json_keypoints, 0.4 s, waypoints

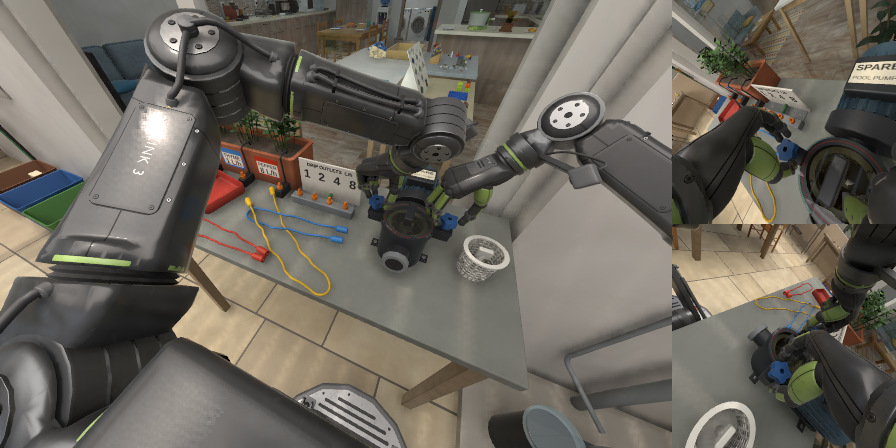R 498 -49 150, 1 -1 -100, -30 95 -1, 36, tips 17 21 124, 24 71 126, 6 72 126, -10 43 56, -22 42 51. L 499 105 154, 0 0 -100, -58 -81 0, 36, tips 14 -21 124, 24 -72 126, 6 -72 126, -10 -43 56, -22 -42 51. Base. Head 24 46. Camera 98 33 480, 63 28 -72, 41 -91 0
{"right": {"points": [497.0, -47.9, 269.7, 506.4, -75.1, 150.0, 489.8, -22.2, 149.5], "thumb": [17.1, 21.1, 124.5], "index": [23.6, 71.1, 125.6], "middle": [6.0, 72.2, 126.2], "ring": [-10.3, 43.1, 56.2], "little": [-22.0, 42.1, 51.2]}, "left": {"points": [498.8, 105.3, 273.8, 482.4, 82.9, 153.8, 514.9, 128.1, 153.8], "thumb": [13.9, -21.4, 124.1], "index": [24.3, -71.8, 125.9], "middle": [6.3, -72.2, 125.8], "ring": [-10.0, -43.0, 55.8], "little": [-21.8, -41.9, 51.0]}, "base": [0.0, 0.0, 0.000], "head": [0.420, 0.803]}

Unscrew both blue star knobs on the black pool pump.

{"right": {"points": [495.8, -47.4, 271.3, 481.4, -74.6, 151.3, 510.4, -20.3, 151.3], "thumb": [15.4, 18.4, 124.5], "index": [23.4, 75.9, 125.5], "middle": [6.0, 75.4, 125.2], "ring": [-10.2, 39.3, 64.1], "little": [-21.1, 39.7, 57.9]}, "left": {"points": [496.6, 105.7, 274.5, 466.1, 101.3, 154.4, 527.4, 110.9, 154.5], "thumb": [14.8, -18.2, 124.1], "index": [24.3, -75.5, 125.3], "middle": [6.3, -75.4, 125.6], "ring": [-9.9, -40.5, 62.3], "little": [-21.5, -39.7, 57.7]}, "base": [-0.1, 0.0, 0.000]}
